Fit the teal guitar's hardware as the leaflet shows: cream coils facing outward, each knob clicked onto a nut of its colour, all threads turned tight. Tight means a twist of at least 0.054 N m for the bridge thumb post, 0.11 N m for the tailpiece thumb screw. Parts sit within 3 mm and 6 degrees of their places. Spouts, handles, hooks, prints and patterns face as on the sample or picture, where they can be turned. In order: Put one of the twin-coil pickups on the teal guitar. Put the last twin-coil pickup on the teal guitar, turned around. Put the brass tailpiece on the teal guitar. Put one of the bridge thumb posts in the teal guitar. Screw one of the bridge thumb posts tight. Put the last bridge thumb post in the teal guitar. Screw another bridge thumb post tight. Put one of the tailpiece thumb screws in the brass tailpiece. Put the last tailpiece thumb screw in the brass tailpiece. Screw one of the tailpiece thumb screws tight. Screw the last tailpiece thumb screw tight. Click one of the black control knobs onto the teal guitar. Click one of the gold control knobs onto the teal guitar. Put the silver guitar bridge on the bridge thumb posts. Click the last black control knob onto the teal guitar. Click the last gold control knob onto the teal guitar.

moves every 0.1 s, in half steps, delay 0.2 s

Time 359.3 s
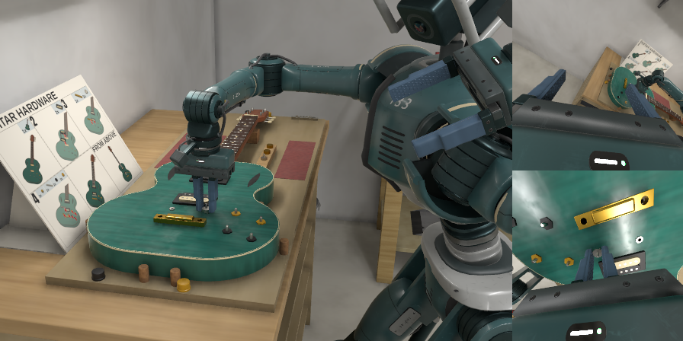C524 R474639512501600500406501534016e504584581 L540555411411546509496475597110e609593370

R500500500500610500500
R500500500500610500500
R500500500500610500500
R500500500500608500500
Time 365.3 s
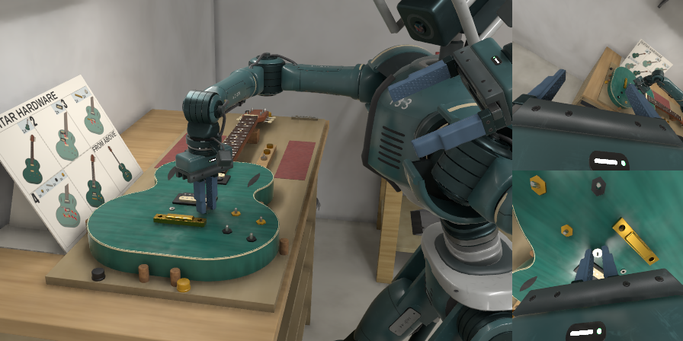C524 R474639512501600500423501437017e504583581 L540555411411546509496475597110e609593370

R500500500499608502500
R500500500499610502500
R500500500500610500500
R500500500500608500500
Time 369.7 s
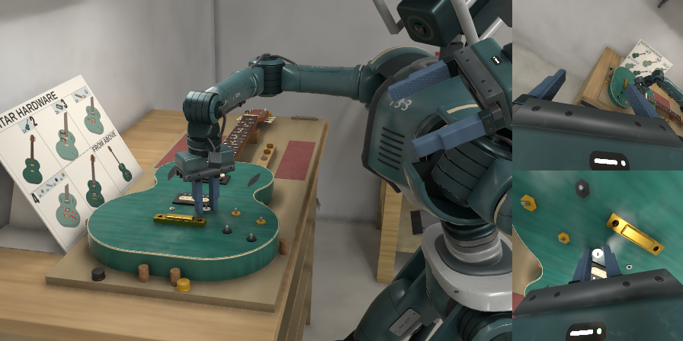C524 R474639512501600500422501438023e504584581 L540555411411546509496475597110e608593370

R500500500500390500500
R500500500500390500500
R500500500500390500500
R500500500500390500500e500492500
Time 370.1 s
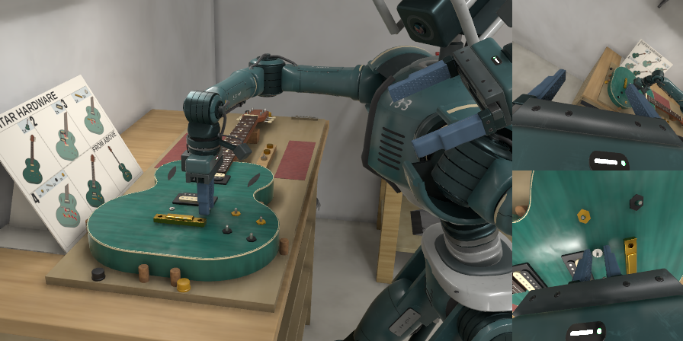C524 R474639512501600500493500400023e504584581 L540555411411546509496475597110e608593370

R500500500501394498500
R498500499500412500500
R500502500500434500500
R500500500500464500500
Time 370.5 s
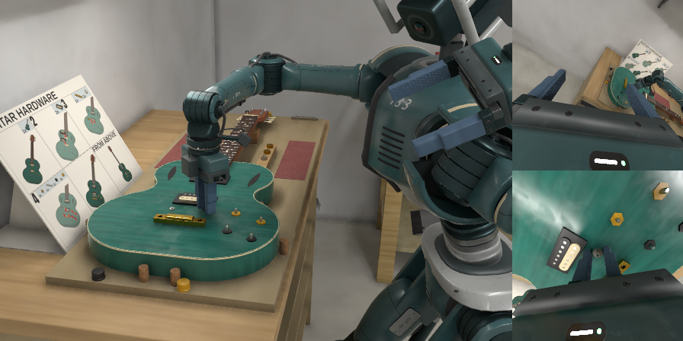C524 R474639512501600500566499425023e504583581 L540555411411546509496475597110e608593370

R500500500500488500500
hold
R500500500500500500477
hold
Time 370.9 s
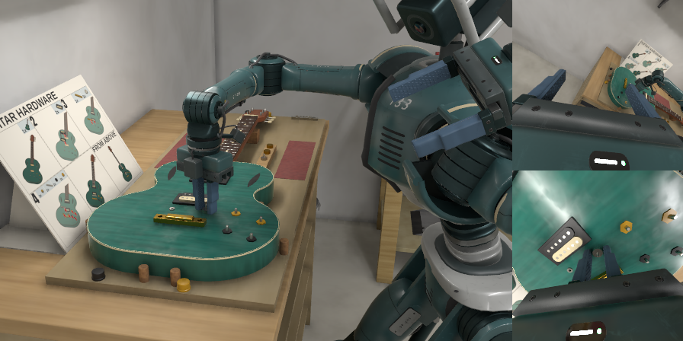C524 R474639512501600500582499443023e504583581 L540555411411546509496475597110e608593370

hold
hold
R500500500500504500500
R500500500500516500500
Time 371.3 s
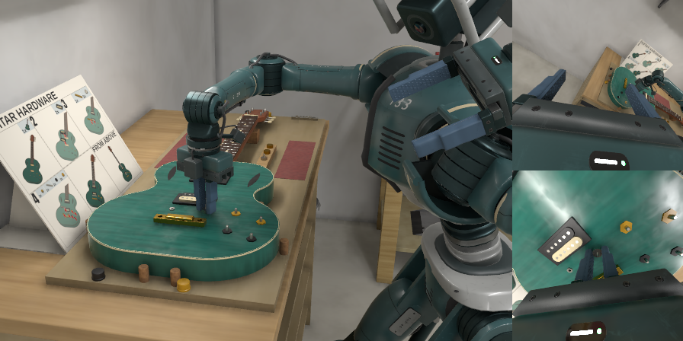C524 R474640512501600500582499443017e504583581 L540555411411546509496475597110e608593370

R500500500500534500500
R500500500500566500500
R500500500500594500500
R500500500500606500500
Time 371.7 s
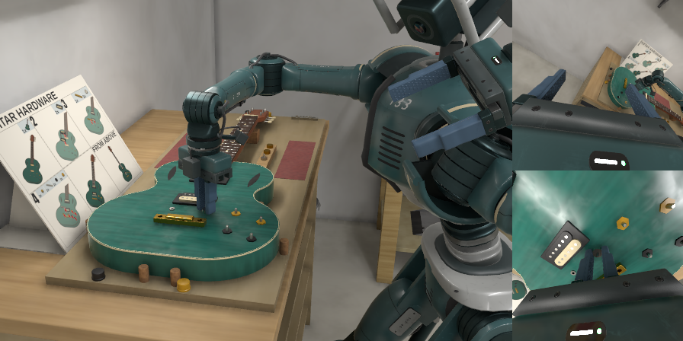C524 R474640512501600500569499428017e504583581 L540555411411546509496475597110e608593370

R500500500500610500500
R500500500500610500500
R500500500500610500500
R500500500500610500500
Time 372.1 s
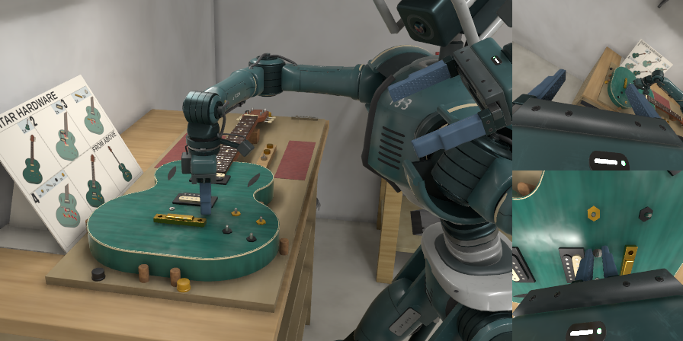C524 R474640512501600500496500400017e504584581 L540555411411546509496475597110e608593370

R500500500500610500500
R500500500500608500500
R500500500500608500500
R500500500500610500500e501494503
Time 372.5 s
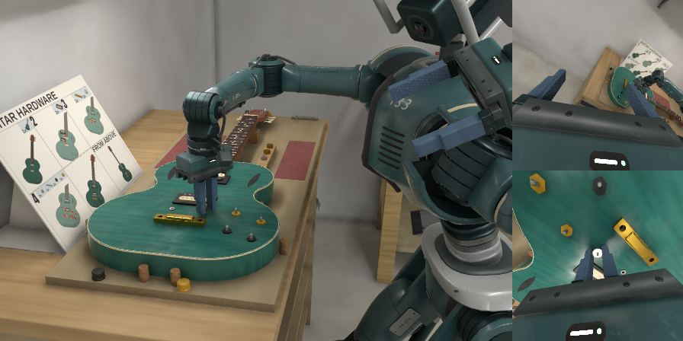C524 R474640512501600500430501428017e504584581 L540555411411546509496475597110e608593370

R500500500500610500500
R500500500500610500500
R500500500500610500500
R500500500500610500500
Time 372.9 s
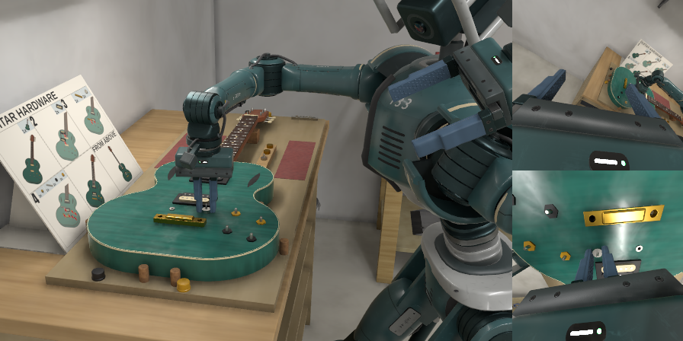C524 R474640512501600500401501513017e504584581 L540555411411546509496475597110e609593370

R498500499500610500500
R498500499500608500500
R498500499500608500500
R498500499500610500500
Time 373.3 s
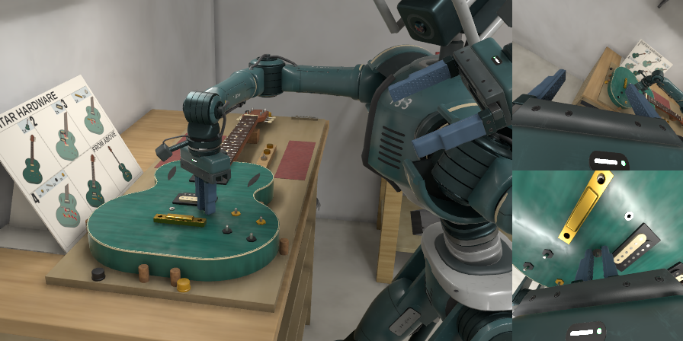C524 R474640512501600500442501582017e504584581 L540555411411546509496475597110e609593370

R498500499500604500500
R502500501500566500500
hold
hold
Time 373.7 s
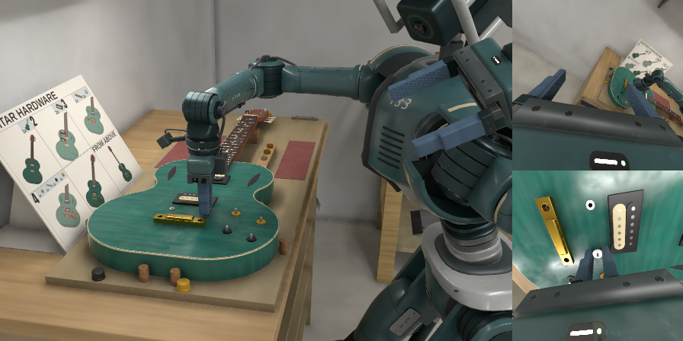C524 R473640512501600500508500600017e504585581 L540555411411546509496475597110e609593370

hold
R500500500500520500500
R500500500500536500500
R500500500500526500500
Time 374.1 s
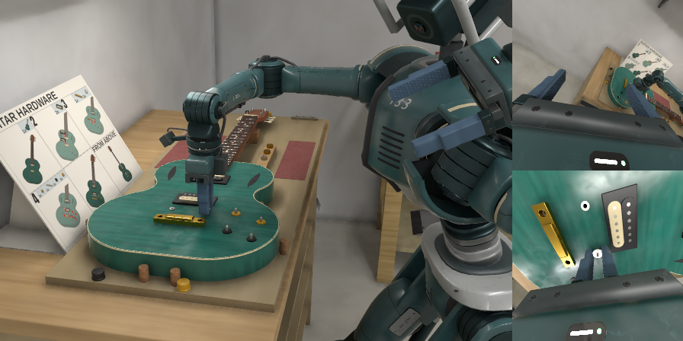C524 R474640512501600500520500598016e504585581 L540555411411546509496475597110e609593370

hold
hold
R500500500500500500510
R500500500500500500506
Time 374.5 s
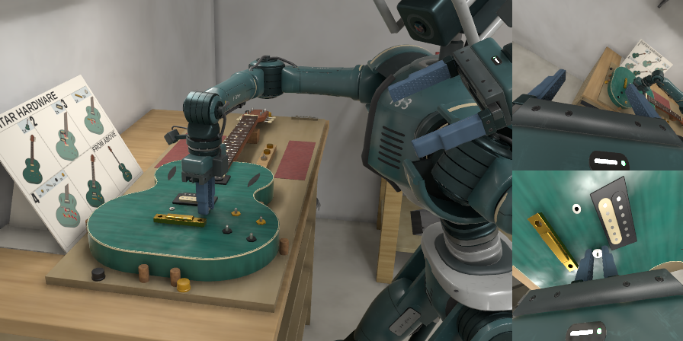C524 R474640512501600500535500594017e504585581 L540555411411546509496475597110e609593370

hold
hold
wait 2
R500482500
R502464501
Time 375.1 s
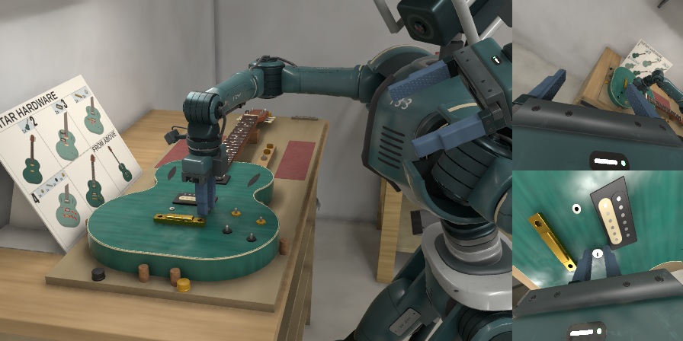C524 R474640512501600500535500594023e504585581 L540555411411546509496475597110e609593370

R507456514500496500500
R511458532500488500515
R518466560498478499500
R527474584501470498500
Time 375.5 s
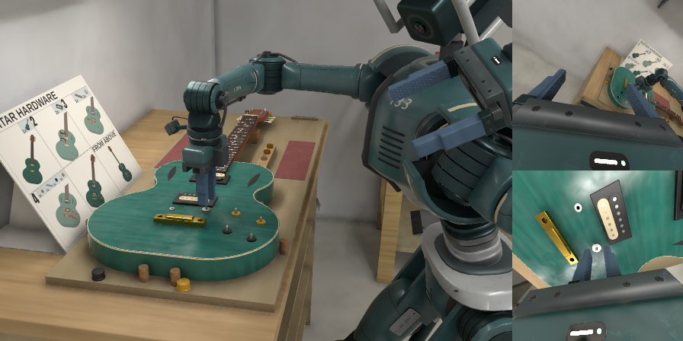C524 R474635512501600500534500594023e504582582 L540555411411546509496475597110e609593370

R531482597501464498500
R532488600500462500500
R534494600500462500500e566498585
R534496600501462498500e571494578
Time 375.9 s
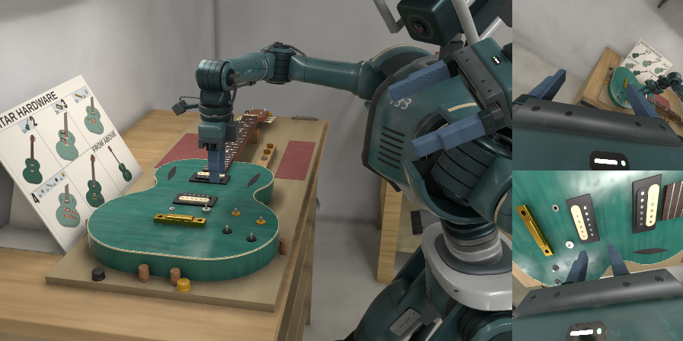C524 R479627530501600500513500599038e512580597 L540555411411546509497475597110e609593370

R532498600501464498500
R531502601500464500500
R531504601500462500500
R532508600501462498500
